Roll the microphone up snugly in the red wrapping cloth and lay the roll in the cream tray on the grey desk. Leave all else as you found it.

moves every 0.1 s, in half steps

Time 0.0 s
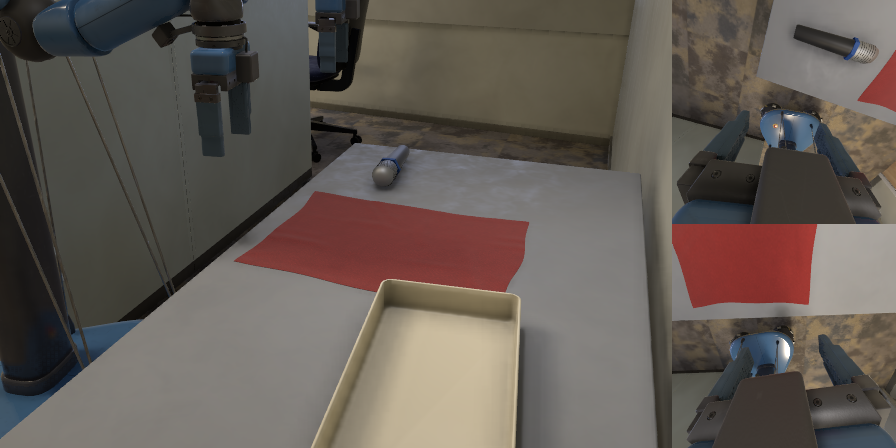C525 R464569476500600500478500402094e392533503 L501563576500600500478500402094e429527603

hold
B501499500
B505495500
R500500500 B510491500
B514486500
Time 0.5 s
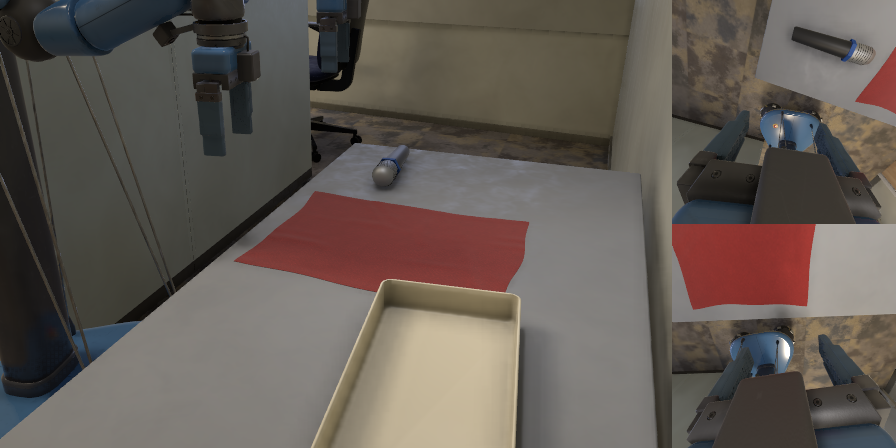C525 R465569474500600500478500402094e394533501 L502563575500600500478500402094e431527601

B518481500
B523477500
B526475500
B528472500
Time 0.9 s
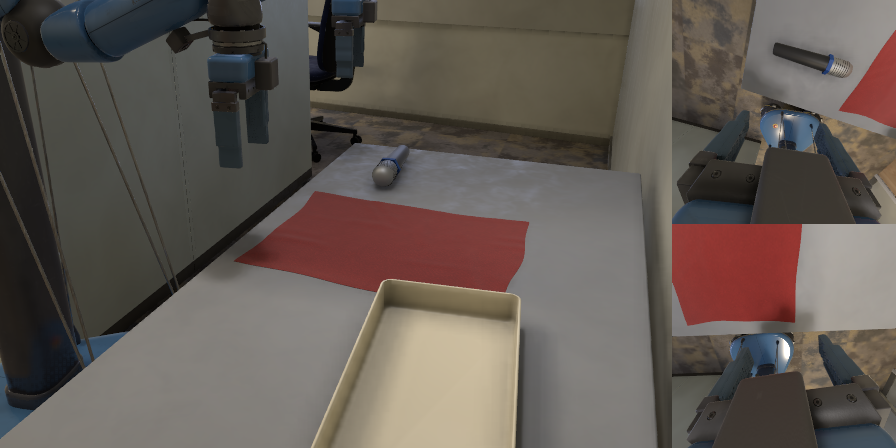C525 R473569462500600500478500402094e401533489 L509563563500600500478500402094e438527590

B531469500
B533468500
B533467500
B534466500
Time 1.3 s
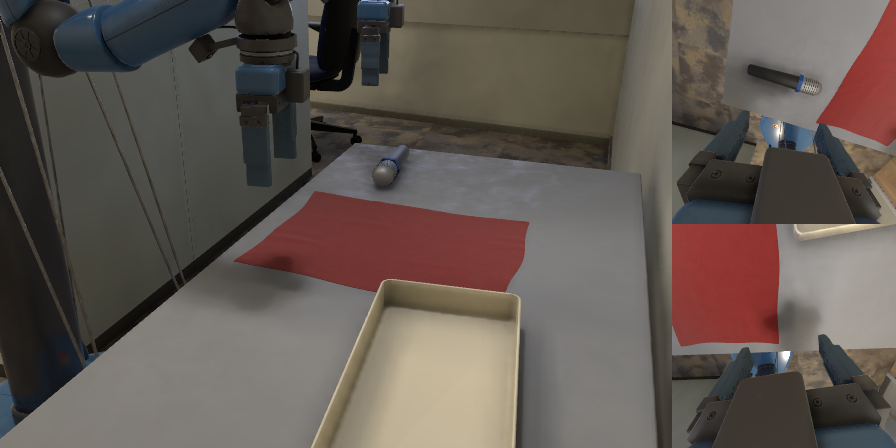C525 R483569445500600500478500402094e412533472 L520563546500600500478500402094e449527573

B534466500
B533468500
B531470500
B529471500
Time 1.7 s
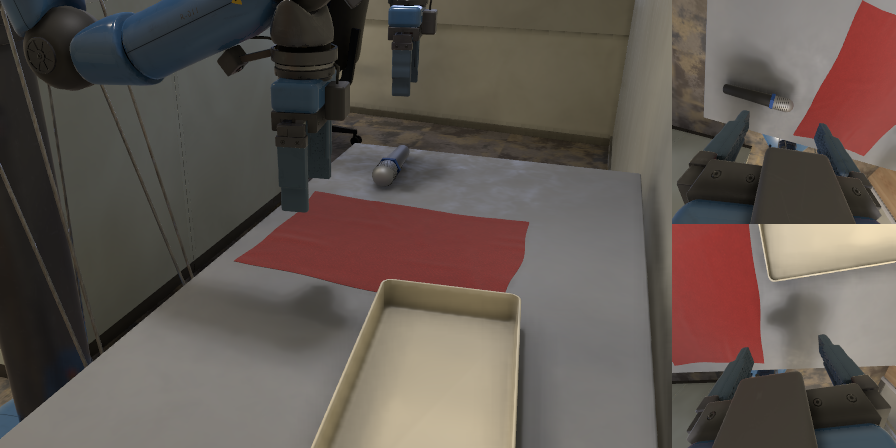C525 R495570428500600500478500402094e423533455 L531563528500600500478500402094e460527555

B527473500
B523477500
B519481500
B515485500
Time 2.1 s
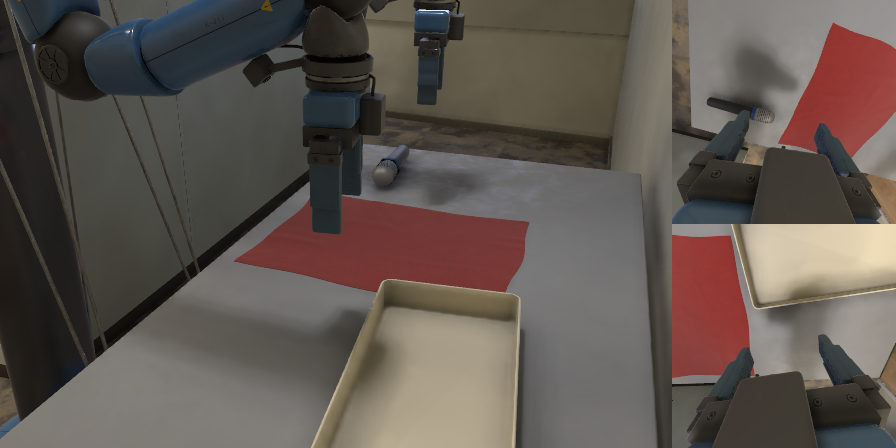C525 R503570415500600500478500402094e431533443 L540563515500600500478500402094e468527543

B511489500
B507494500
hold
hold
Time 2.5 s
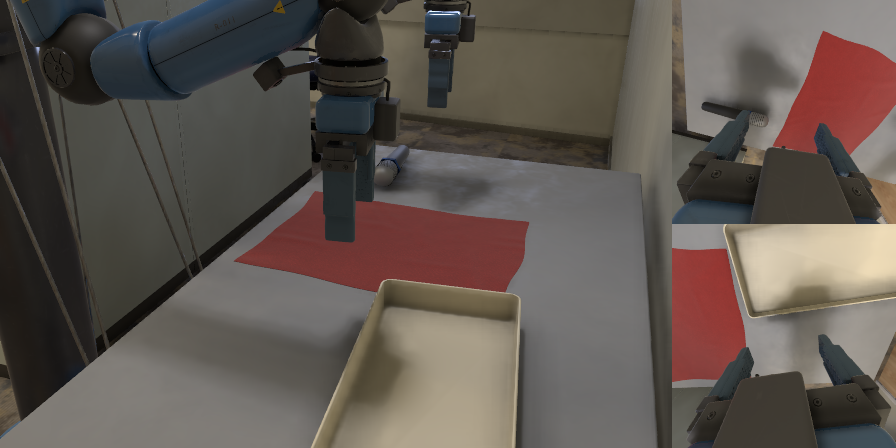C525 R505570411500600500478500402094e433533439 L542563512500600500478500402094e470527539

hold
hold
hold
hold
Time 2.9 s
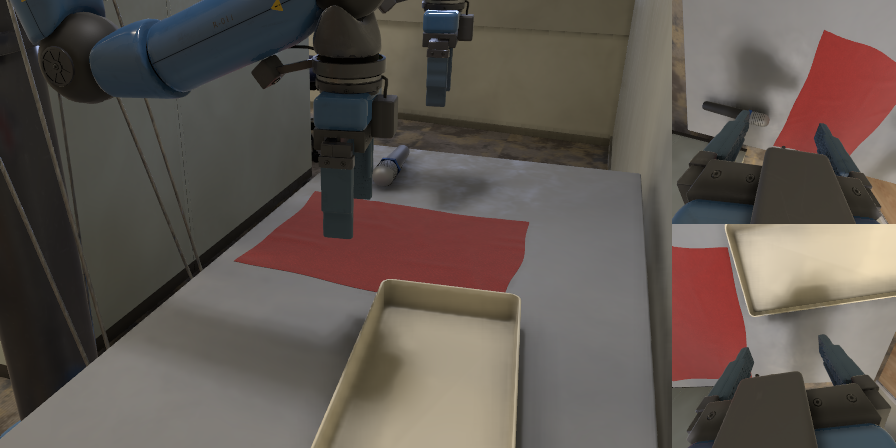C525 R505569412500600500478500402094e433533439 L542563512500600500478500402094e470527539

R493506510500490500460 L498506506500510500470
R482510525500480500460 L493512514500520500500
R471516542500466500460 L488518525500532500500
R461522557500456500500 L484524533500544500500
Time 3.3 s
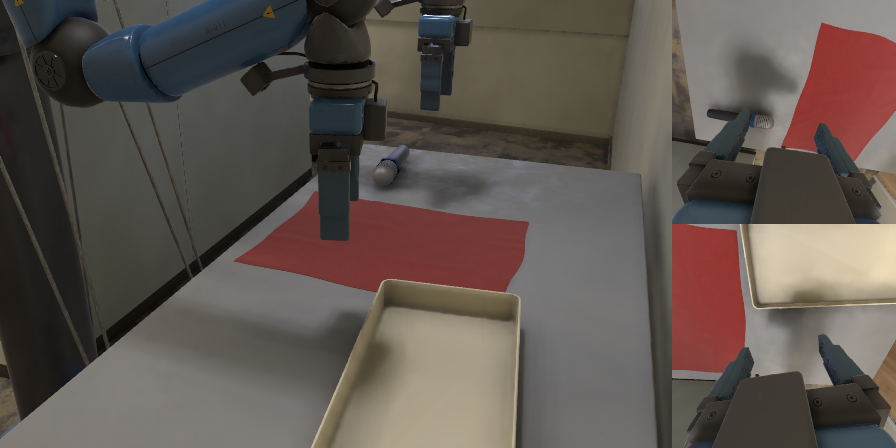C525 R502572417500600500493500400094e429535441 L541565515500600500464500407092e468528541

R454528565500448500500 L482530537500552500500
R452532567500444500460 L480534539500556500500
R452532567500442500462 L482534539500558500500
R452532567502442500500 L482534539500558500500
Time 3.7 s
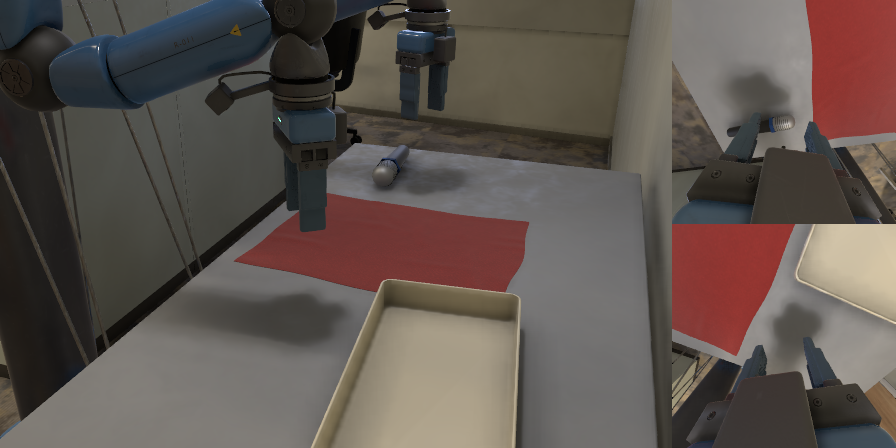C525 R491578431500600499534499406054e415538447 L537573524500600500429500429064e462532545

R452532569502444500500 L482534539500558500500
R452532569500444500500 L480534539500558500500
R452532569500442500500 L482532537500558500500
R452530567502444500500 L482532539502558500500
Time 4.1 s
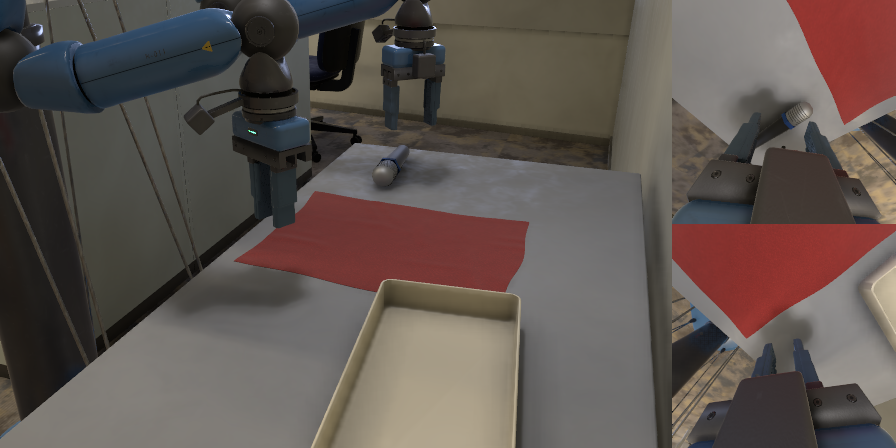C525 R481586447500600499571499429028e401538449 L533580532499600500406499466064e456534549

R456528563502448500500 L482534539502558498500
R461526555500454500500 L480534539500556500500
R472518540500466502500 L484530535500554500500
R482512525502480502500 L486528533500548500500
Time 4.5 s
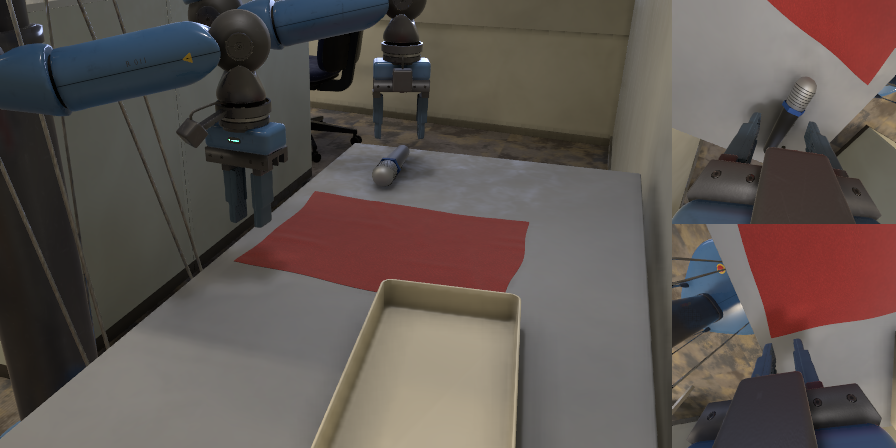C525 R472591458500600499591500458028e393537448 L529587540500600500400500509064e450536552

R493506512502490500500 L488522527500538500500
L491514517500526500500
R500498500 L497506508500514500500
hold
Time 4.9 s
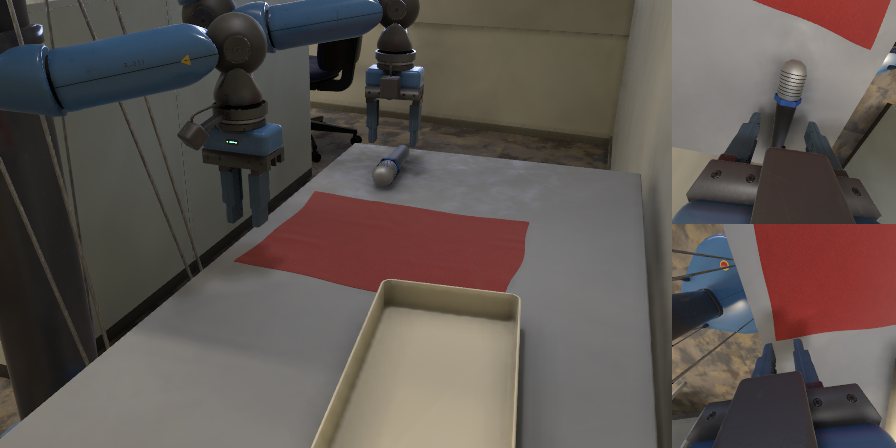C525 R471592460500600500592500462028e392537447 L527591545500600500404500530064e448536553

L500500500
hold
L500502500
L500510500
L498522500
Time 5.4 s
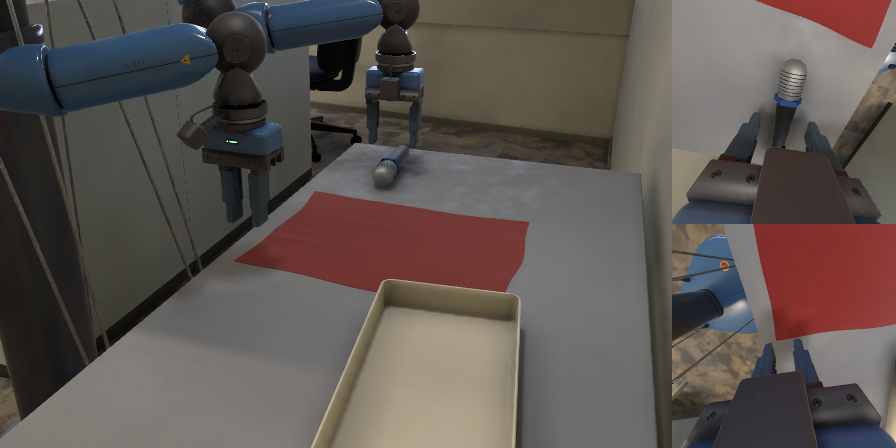C525 R471592460500600500592500462028e392537447 L527592545500600500404500530064e448536553

L498534498
L498544498
L498546500
L498540500
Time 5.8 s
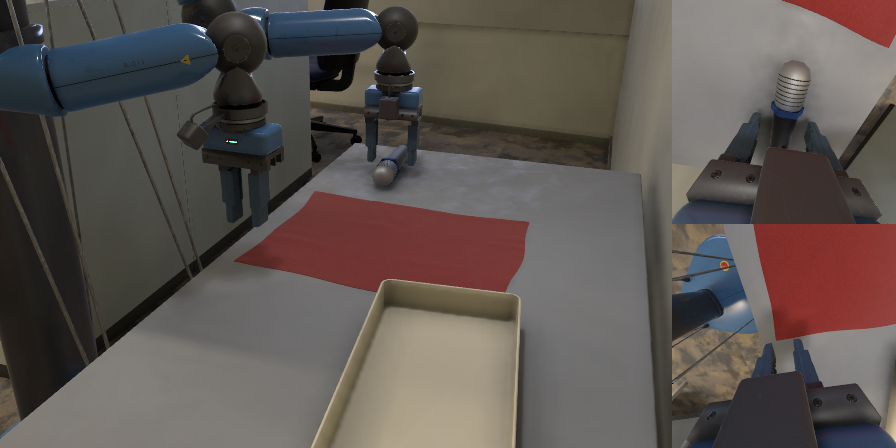C525 R471592460500600500592500462028e392537447 L527601544500600500404500530064e448536553

L498528500
L500516500
L500506500
hold
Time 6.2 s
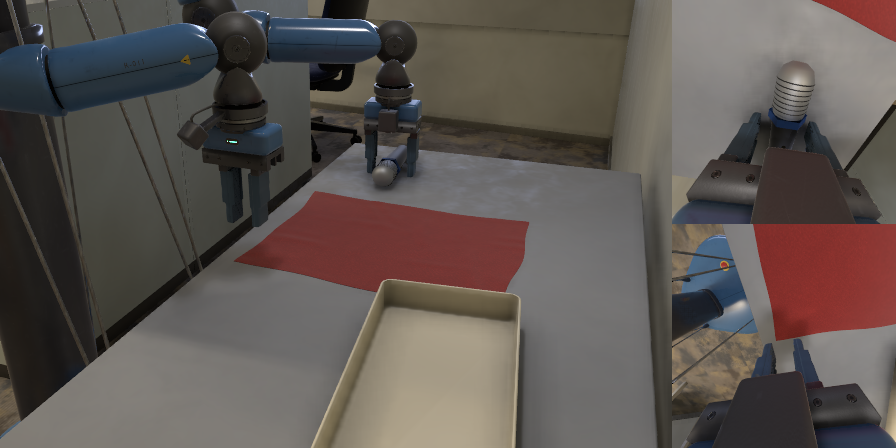C525 R471592460500600500592500462028e392537447 L526606544500600500404500529064e448536553

L500500500500500500460
L500500500500500500460
L500500500500500500460
hold
L500498500500500500460
L500498500500500500460
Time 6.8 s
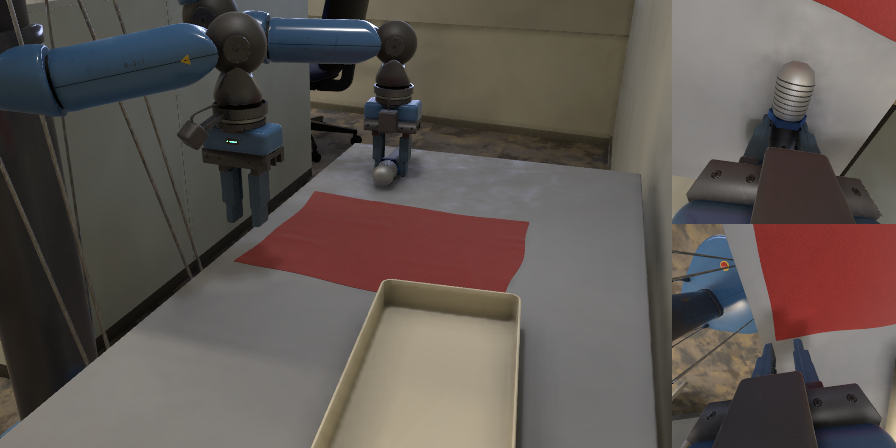C525 R471592460500600500592500462028e392537447 L527606544500600500404500530034e448536553

L500498500500500500490
L500498500500500500490
L500498500500500500490
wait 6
L498498500
hold
hold
hold
L500482500
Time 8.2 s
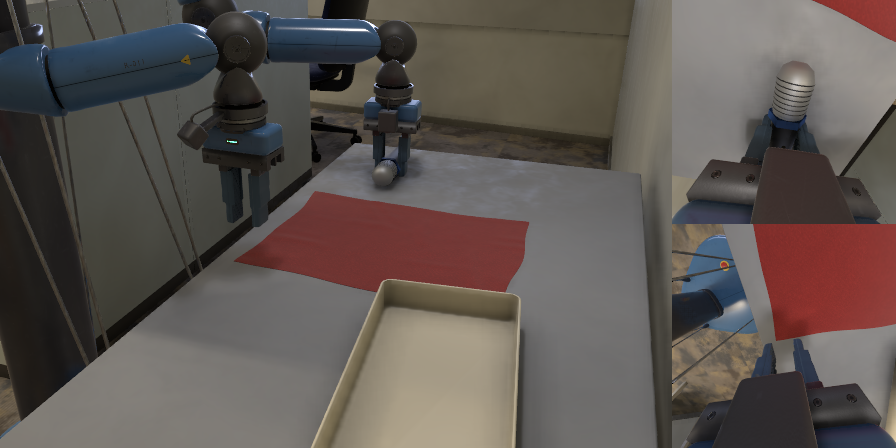C525 R471592460500600500592500462028e392537447 L526605544499600500404500530034e448536553

L500464498
L495452488
L490446471
L482456443500502500500
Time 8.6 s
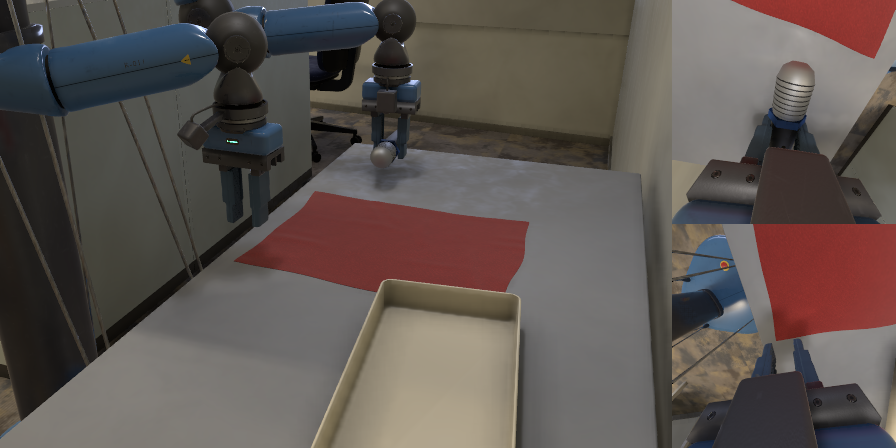C525 R471592460500600500592500462028e392537447 L525595540500600500404500530034e446537552

L475474415500504500500
L469490396500506500500
L467500382500506500500
L464504376500506500500
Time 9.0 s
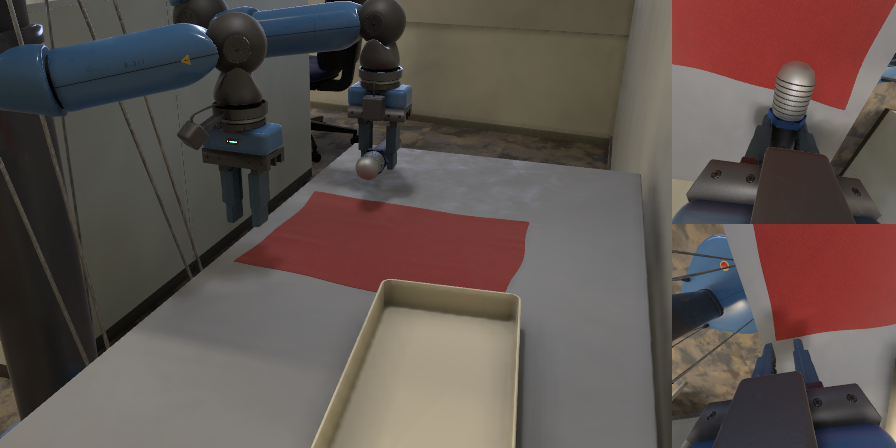C525 R471592460500600500592500462028e393537447 L518593516500600501406500534034e445537548

L464504376498506500500
L464504378498506500500
L465508382498506500500
L469518396
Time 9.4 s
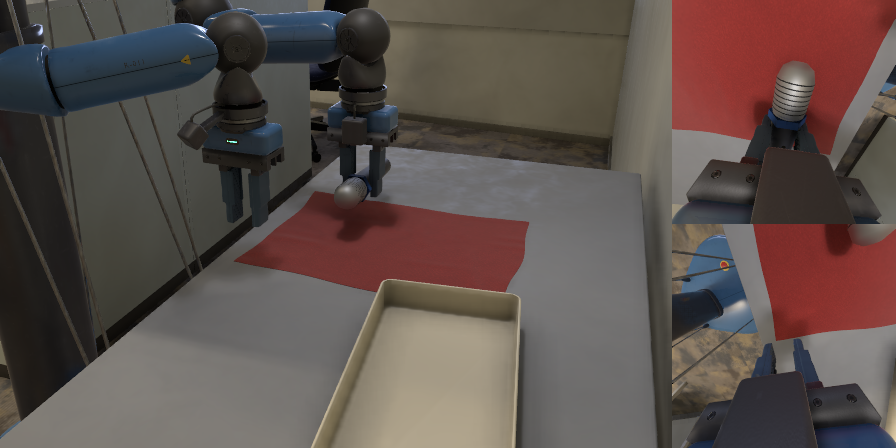C525 R471592460500600500592500462028e393537447 L510595490500600501407500538034e447535541

L474530411498502500500
L482538435
L489538459500502500500
L495530478
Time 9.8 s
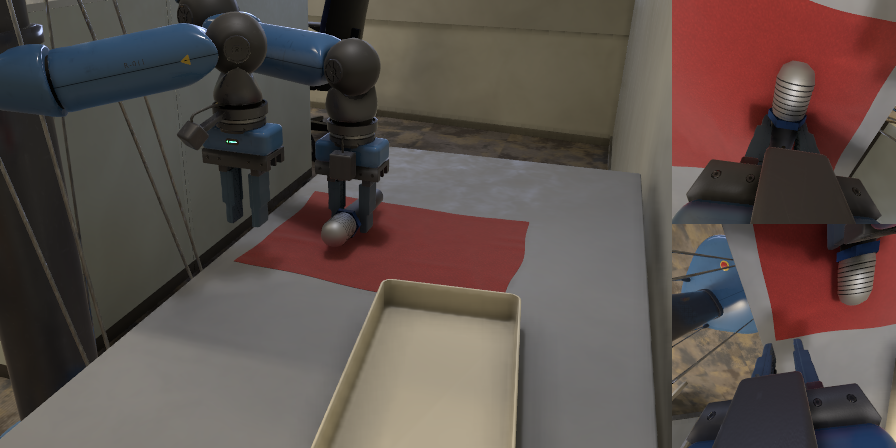C525 R471592460500600500592500462028e393537447 L507603478500600501408500539034e450533534

L498520492498500500520
L500508498
L500500500500500500500
hold
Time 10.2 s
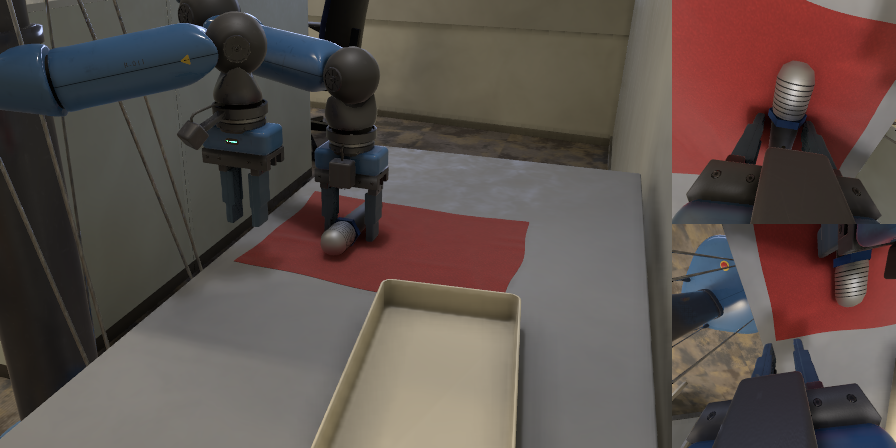C525 R471592460500600500592500462028e392537447 L507605477500600500408500539054e451533533

L500500500
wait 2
L500500500
hold
L500490502
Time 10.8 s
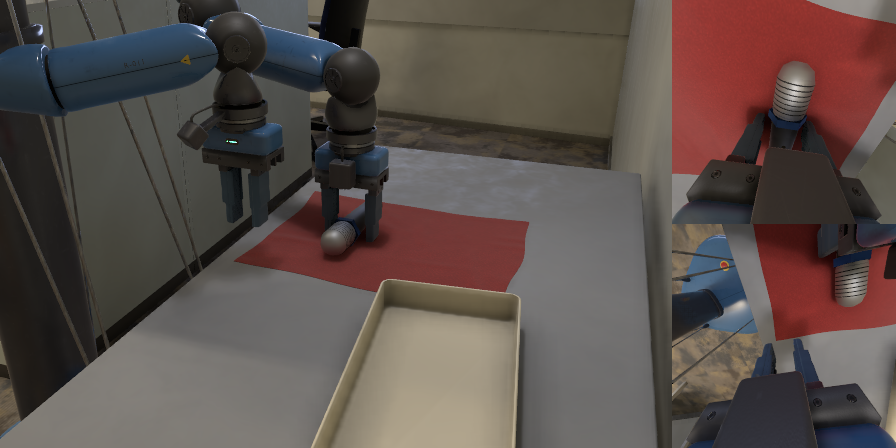C525 R471592460500600500592500462028e392537447 L507605477500600500408500539054e451533533

L500474502
L499460514
L496452530
R500502502 L487458553500500500474
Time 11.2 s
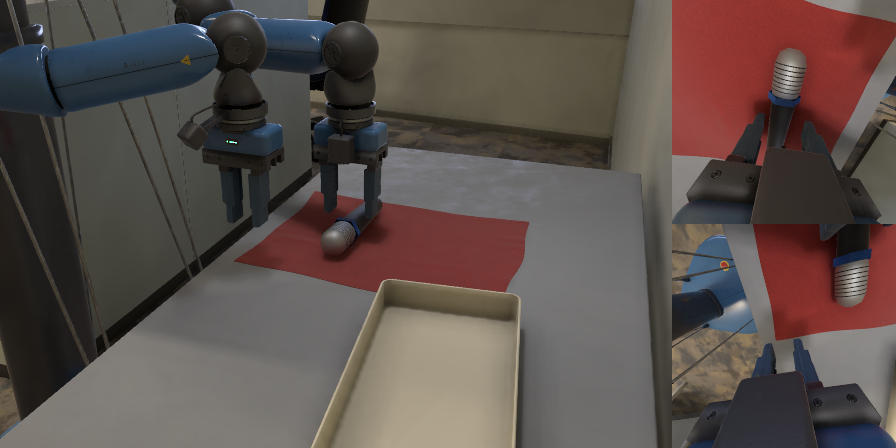C525 R471592460500600500592500462028e392537447 L506596482500600500408500539054e449534536

R500504502 L479474579
R500510506 L472490598
R503520510 L468502604
R503528510 L466514596
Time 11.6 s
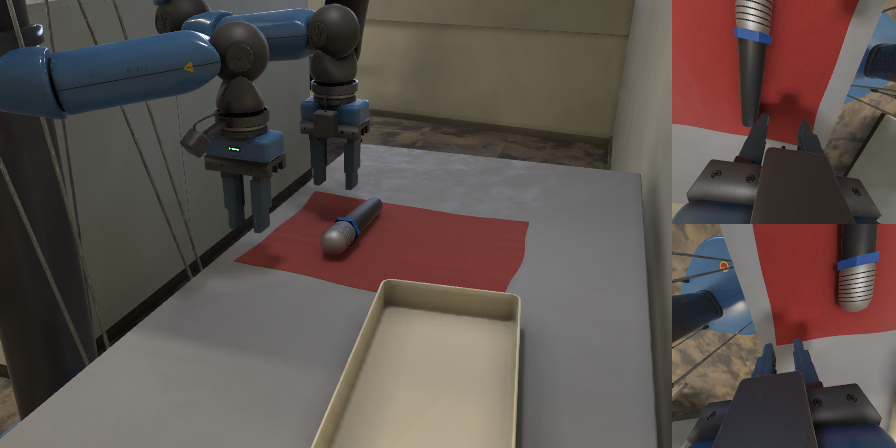C525 R472595461500600500592500462028e393537447 L500595503500600499408500539036e437538548

R505534512 L465526582
R505536512 L468536560
R504536508 L474544538
R502534504 L483542519
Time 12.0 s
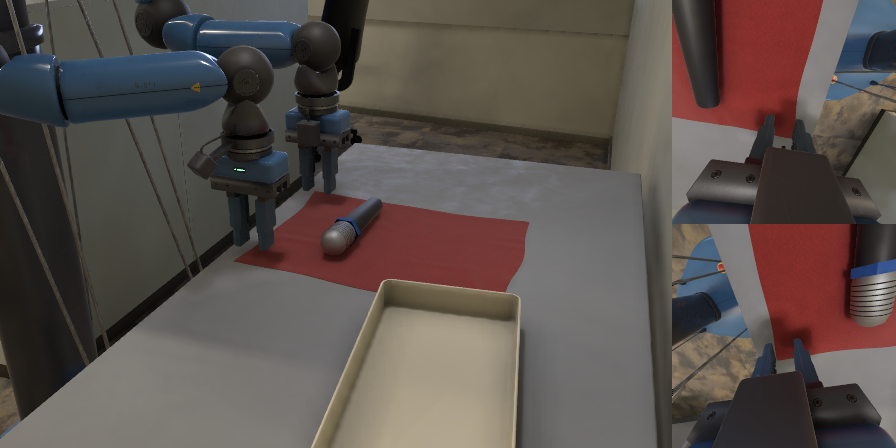C525 R473603463500600500592500462028e395538447 L494603514500600500408500539028e426538556

R500528502 L491532509
R498520502 L496522502
R500512500 L500512500
R500510500500500500490 L502508500500500500490
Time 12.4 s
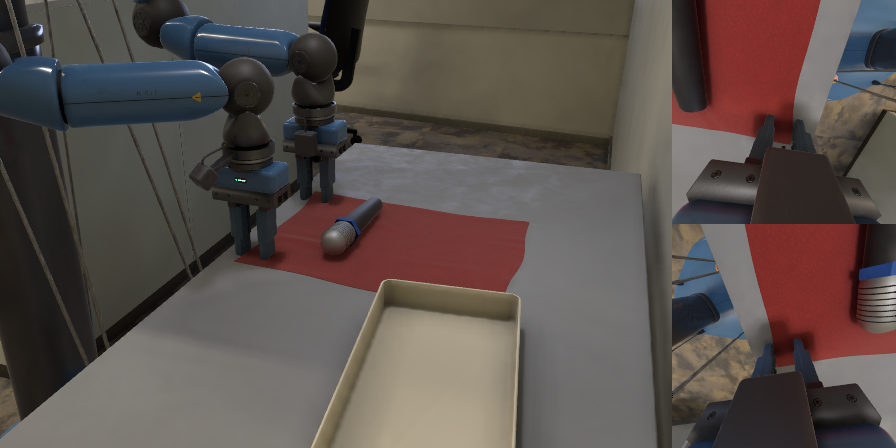C525 R473606464500600500592500462028e395537447 L493606515501600500408500539028e426538557

R504510498500500500490 L504508498500500500490
R506510498500500502490 L506508498500500502490
R508510496500500502490 L510508495
R508510496500500500491 L510508495500500500490
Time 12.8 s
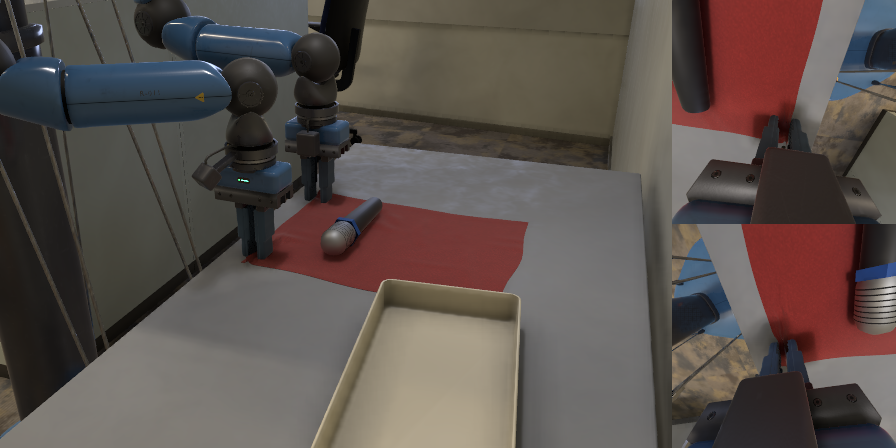C525 R474606463500600500592500462009e396538447 L494606514500600500408500539018e427538556

R508510496500500500494 L510508495500500500491
R506510496500500500495 L508508498500500500491
L506508498500500500492
L502508500
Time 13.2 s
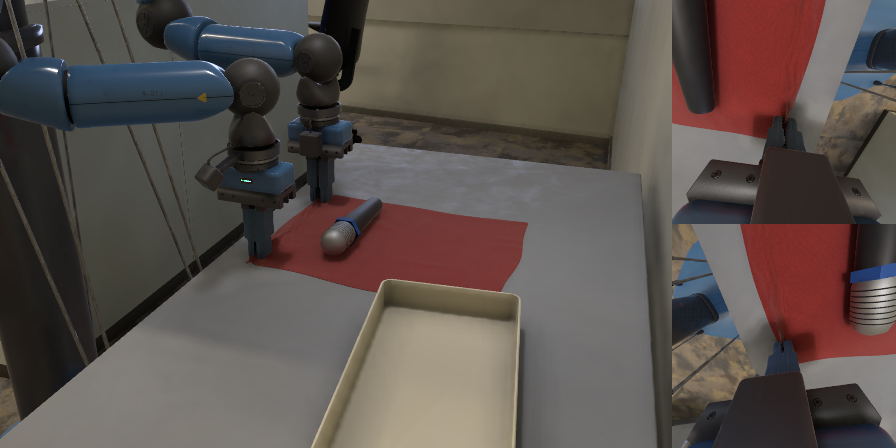C525 R475606463500600500592500462002e397538448 L495606514501600500408501539008e428538556

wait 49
R502508498 L502506500
R502504498 L502502500
R506494496 L506492498
R512480493 L514478495500500500495
R521462491 L525460488
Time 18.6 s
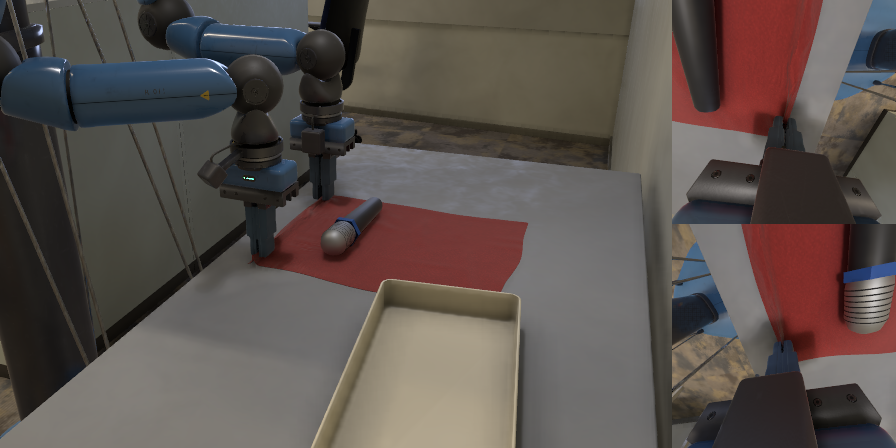C525 R476604462500600500592500462002e398538448 L496604513500600500408500539007e428538555

R529450486 L535450484500500500494
R543446481 L547448479
R557452476 L557452476
R563468474 L563468474
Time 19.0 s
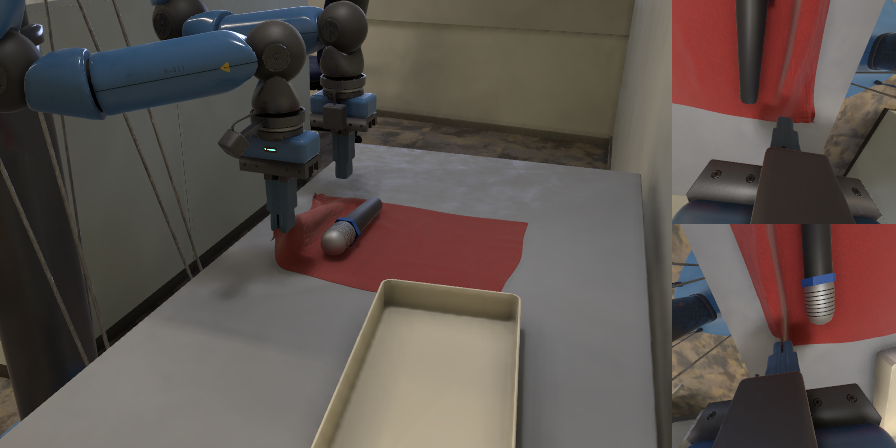C525 R485593458500600500592500462002e406538449 L506593509500600500408500539000e437538550

R541486483 L541486483
hold
L498500500
hold
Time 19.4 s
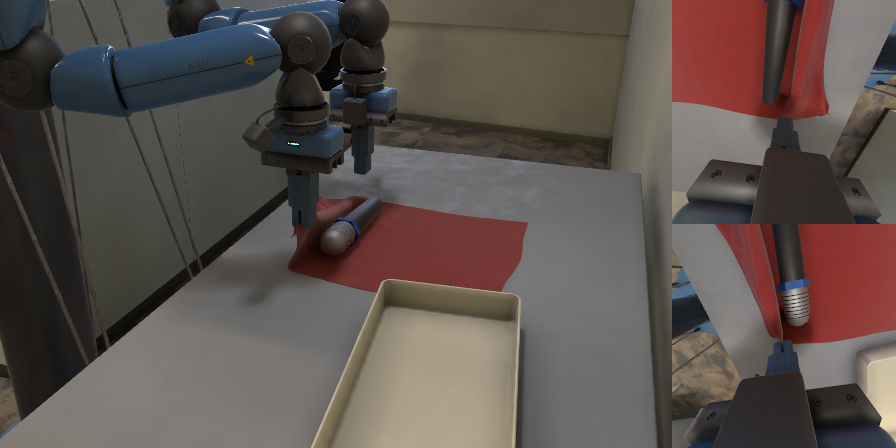C525 R490591456500600500592500462002e411538450 L512591507500600500408500539000e442537547

hold
hold
hold
hold
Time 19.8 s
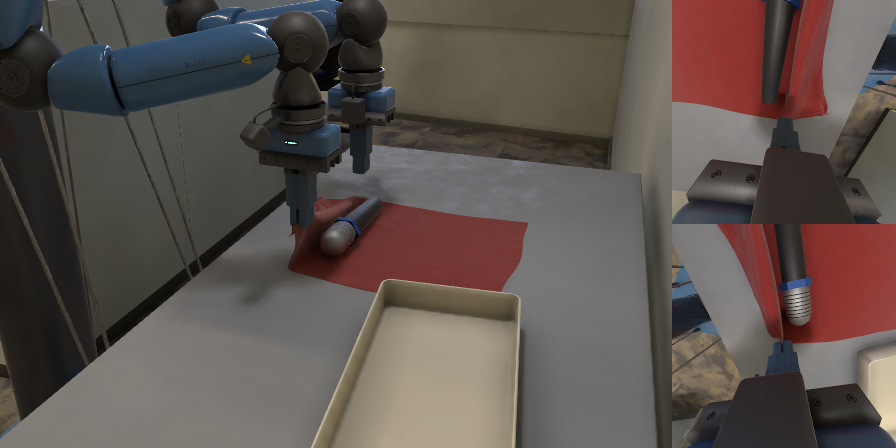C525 R490591456500600500592500462002e411538450 L511591507500600500408500539000e442537547

hold
hold
hold
L490504501500490500528
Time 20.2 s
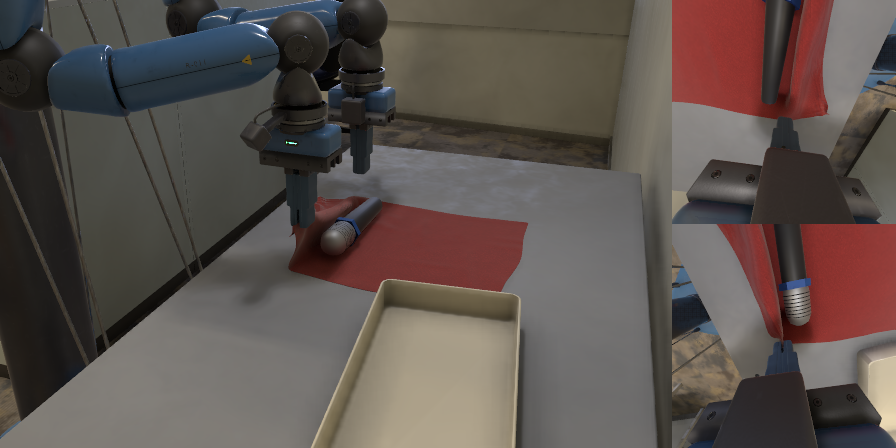C525 R490591456500600500592500462002e411538450 L511591507500600500408500539000e442537547

L478512499500478500500
L464518498500466500500
L456524499500458500500
L456530499500460500500
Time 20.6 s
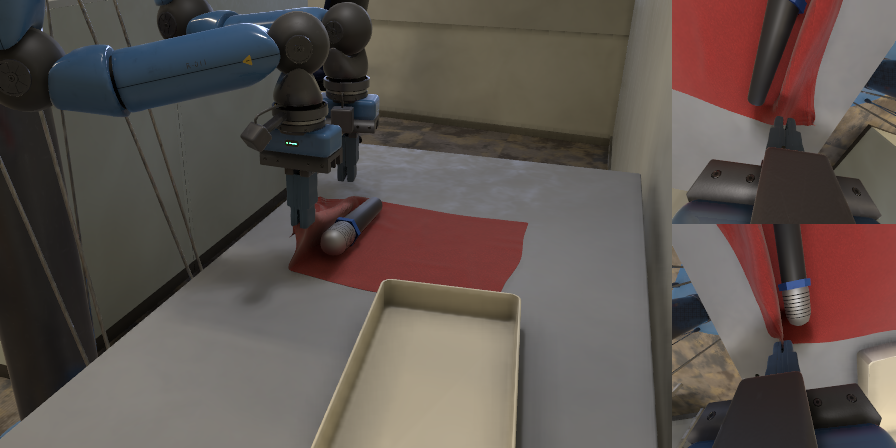C525 R490591456500600500592500462002e411538450 L504595507500600500401500516012e437538550

L460532498500466500500
L472536500498478500500
L484536499498490500500
L492532498
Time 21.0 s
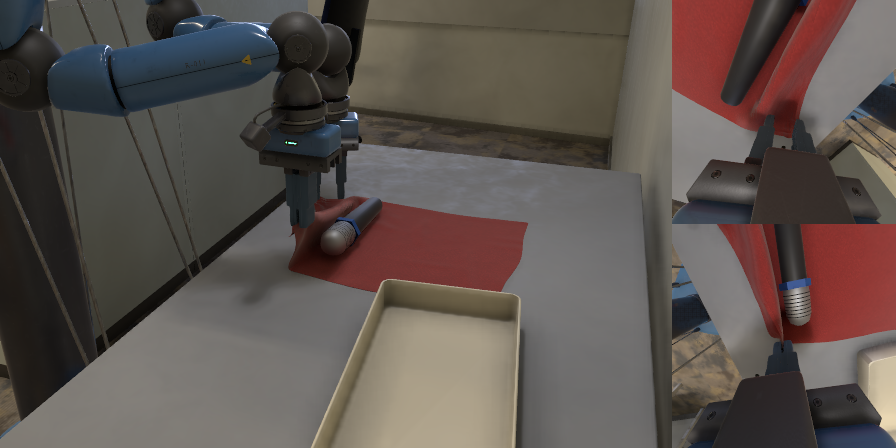C525 R490591456500600500592500462002e411538450 L498603506500600500400500498028e432538552

L494526500
L496516500
L500508500500500500490
L502506500500500500490
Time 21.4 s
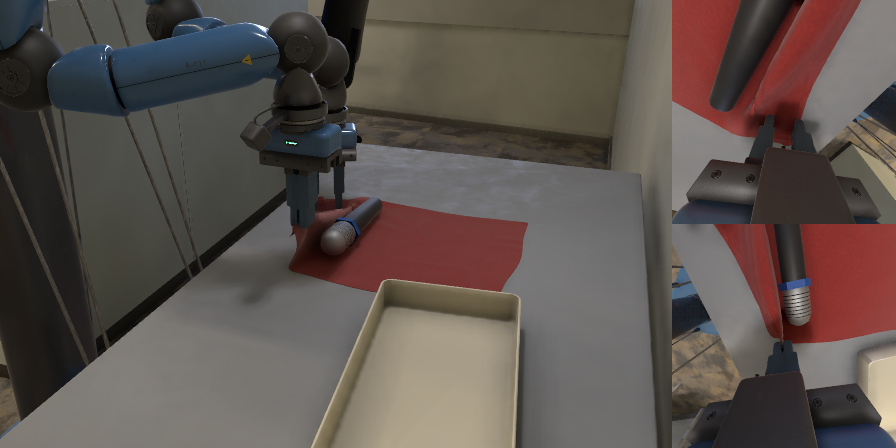C525 R490591456500600500592500462002e411538450 L497606506500600500400500498028e432538552

L506506500500500500490
L508506502
L510506501500500500491
L510506501
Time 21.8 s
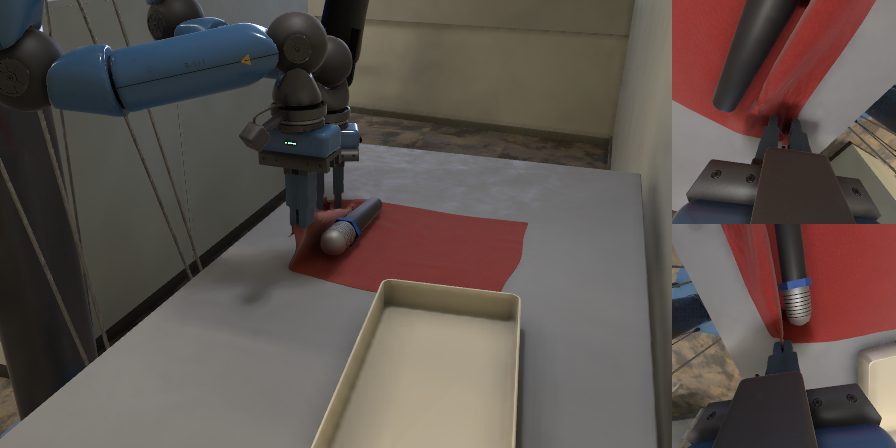C525 R490591456500600500592500462002e411538450 L498606506500600500400500498018e433538552

L508506502500500500491
hold
L502506500500500500495
L502506500500500500495
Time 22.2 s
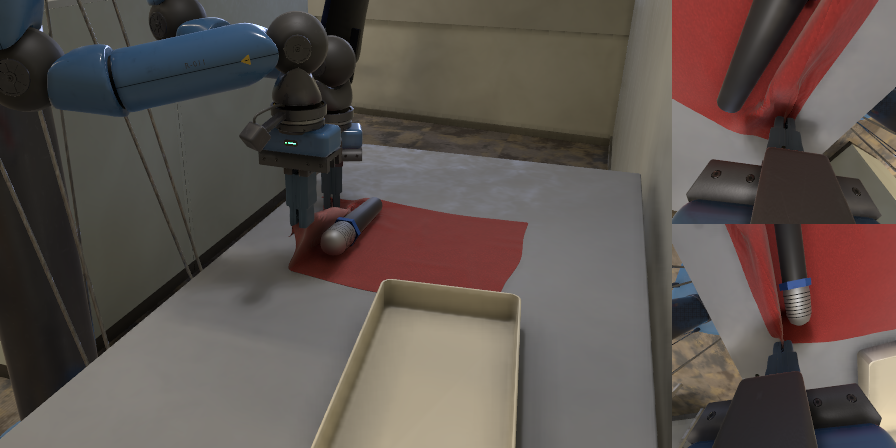C525 R490591456500600500592500462002e411538450 L499606506500600500400500498002e434538551

hold
hold
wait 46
L504496502500506500500
L508486503500512500500
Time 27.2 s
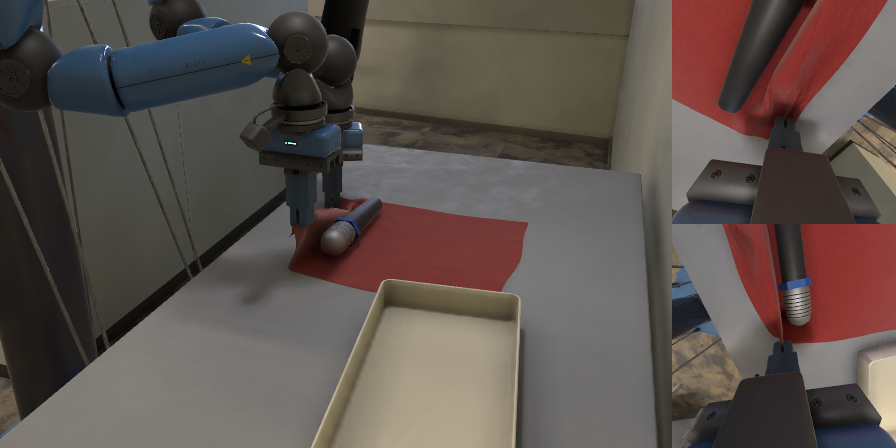C525 R490591456500600500592500462002e411538450 L500605507499600500400499501002e434538551

L514472501500520500500
L518460501500526500500
L528456500500532498500
R502498498 L538456498500534500500
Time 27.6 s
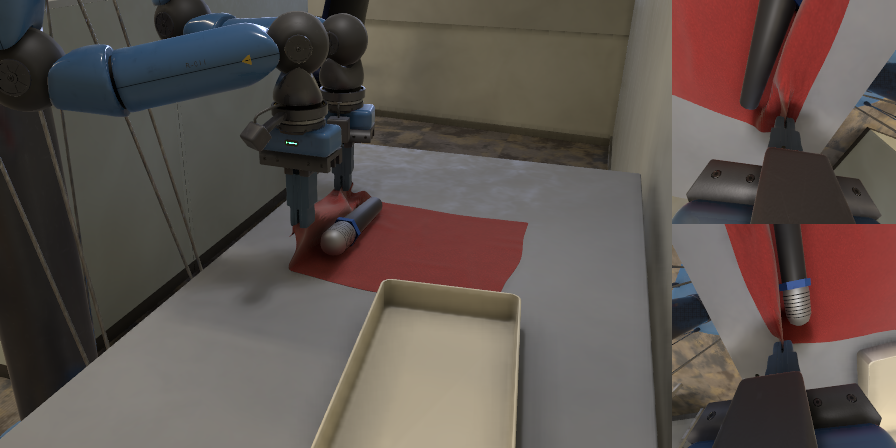C525 R490591456500600500592500462002e411538450 L505597507500600500402500522002e437538550

R512498495 L550462493500530500500
R523498491 L555472487500524500500
R539504486 L559488482500516500500
R547512481 L559504480500510500500
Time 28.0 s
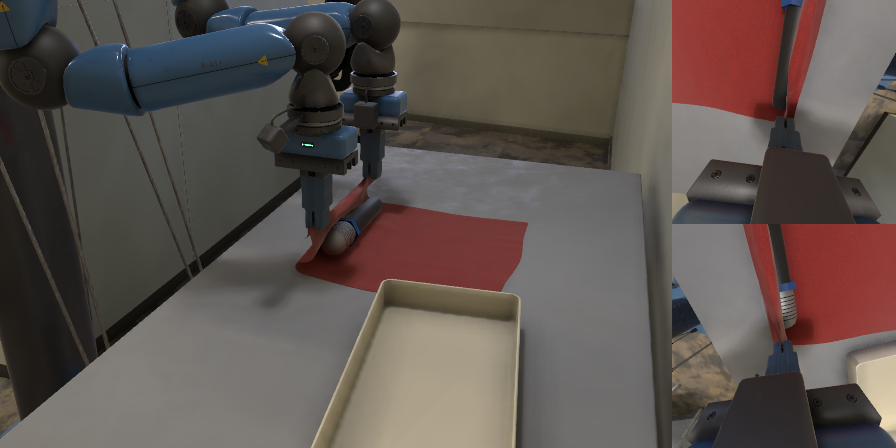C525 R497592454500600500592500462002e416538450 L517592504500600500407500537002e447536544

R545524481 L551522481502506500500
R535534486 L539536486
R521536491 L523540491
R512534495 L512536495
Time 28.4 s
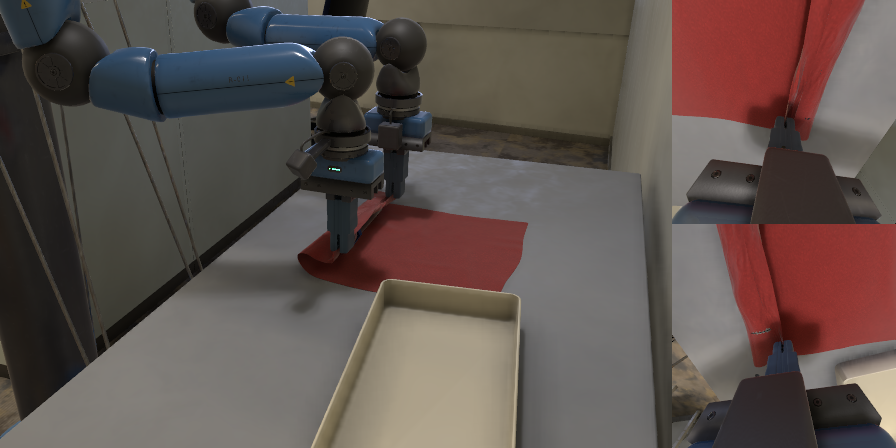C525 R504599451500600500592500462002e423536450 L525600501499600501408499539002e455533540

R504524498 L506526498
R500512498 L502512500498500498516
L500500502
L498488500
